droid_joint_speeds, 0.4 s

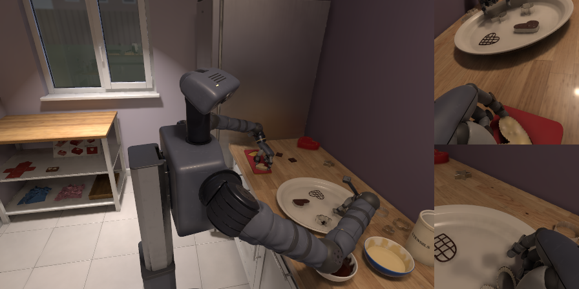R joints 53 16 -40 60 63 -56 14, 693 -51 35, -13 51 -85, 97 26 0, 53, tips 15 0 125, 15 93 125, 6 44 74, -10 41 64, -22 39 58. L joints 72 57 -88 56 132 -72 -66, 545 385 15, -27 -17 -95, -53 85 0, 39, tips 15 -8 124, 15 -80 125, 7 -45 63, -10 -43 56, -22 -42 51. Torso joints 769. Base. Camera -139 -650 764, 32 83 -45, 94 -35 2

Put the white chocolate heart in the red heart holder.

[0.13, -0.09, 0.01, -0.10, 0.35, -0.32, -0.56, 0.44, 0.000, 0.000, 0.000, 0.000, 0.000, 0.000, 0.000, 0.000, 0.000, 0.000, 0.000, 0.003, 0.002, 0.000, 0.003, 0.00, 0.00, 0.00, 0.00, 0.00, 0.00, 0.00, 0.75, 0.000, 0.000, 0.000, 0.000, 0.000, 0.000, 0.000, 0.000, 0.000, 0.000, 0.000, 0.000, 0.000, 0.000, 0.000, 0.000, 0.000, 0.000, 0.000]
